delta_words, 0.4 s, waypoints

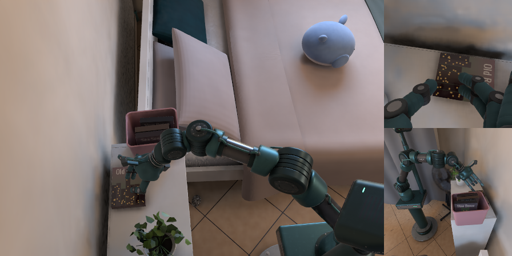R -207 1098 465, -60 79 -16, -26 0 97, 31, tips 0 -26 144, 35 95 136, 12 23 147, -12 24 147, -35 102 129. Camera 1241, 0 85 53, 100 0 0

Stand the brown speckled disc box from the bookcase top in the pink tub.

R left 51 down 35 away 9 tipaway 1 cw 3 tipleft 7 open 32t500483500i500505496m500518500r500517499l500500500
